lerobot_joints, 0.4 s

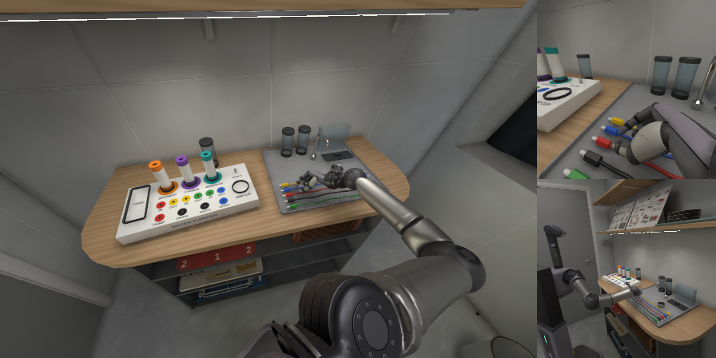R joints 117 122 60 98 -59 -43 3, 376 -463 898, 36 65 -67, 88 -48 0, 5, tips 12 27 104, 13 53 105, 5 37 63, -8 34 56. Torso joints 735. Base. Head -43 45. Camera 109 -58 1411, 52 -48 -70, -68 -74 0
{"j1.pos": 116.6, "j2.pos": 122.1, "j3.pos": 60.4, "j4.pos": 97.6, "j5.pos": -58.5, "j6.pos": -43.5, "j7.pos": 3.1, "grip.pos": 7, "thumb_x.pos": 12.4, "thumb_y.pos": 26.6, "thumb_z.pos": 103.7, "index_x.pos": 13.5, "index_y.pos": 52.5, "index_z.pos": 105.0, "middle_x.pos": 5.3, "middle_y.pos": 36.7, "middle_z.pos": 62.5, "ring_x.pos": -8.3, "ring_y.pos": 33.7, "ring_z.pos": 55.6, "t1.pos": 735.1, "forward.pos": 0.0, "left.pos": 0.0, "turn_left.pos": 0.0, "pan.pos": -42.5, "tilt.pos": 44.7}

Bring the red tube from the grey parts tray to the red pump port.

{"j1.pos": 116.1, "j2.pos": 122.4, "j3.pos": 59.5, "j4.pos": 97.9, "j5.pos": -59.2, "j6.pos": -41.7, "j7.pos": 3.5, "grip.pos": 11, "thumb_x.pos": 12.3, "thumb_y.pos": 23.9, "thumb_z.pos": 104.2, "index_x.pos": 13.3, "index_y.pos": 54.8, "index_z.pos": 105.3, "middle_x.pos": 5.2, "middle_y.pos": 36.7, "middle_z.pos": 62.8, "ring_x.pos": -8.3, "ring_y.pos": 33.7, "ring_z.pos": 55.9, "t1.pos": 735.1, "forward.pos": 0.1, "left.pos": 0.0, "turn_left.pos": 0.0, "pan.pos": -42.5, "tilt.pos": 44.7}
